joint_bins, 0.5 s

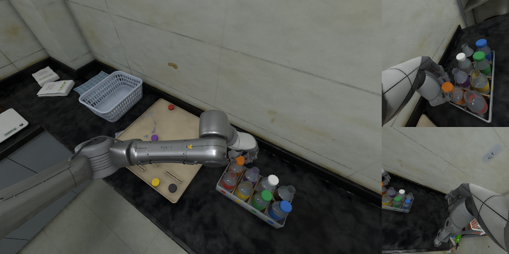R joints 81 56 -44 100 -113 96 -126, 631 -151 1206, 0 0 -100, 100 0 0, 104, tips 9 -10 133, 25 112 135, 7 113 135, -11 113 131. L joints 43 37 -35 92 44 -68 19, 746 200 903, 1 -3 -100, -91 42 -2, 26, tips 15 -28 134, 26 -69 135, 7 -71 135, -12 -46 60. Torso joints 745. Base. Camera 451 71 1470, 33 50 -80, 81 -58 -3

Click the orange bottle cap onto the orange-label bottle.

128 128 128 128 128 128 128 255 128 128 128 128 128 128 128 128 128 128 128 128 125 126 126 123 125 134 126 27 128 128 128 128 128 128 128 128 128 128 128 128 128 128 128 128
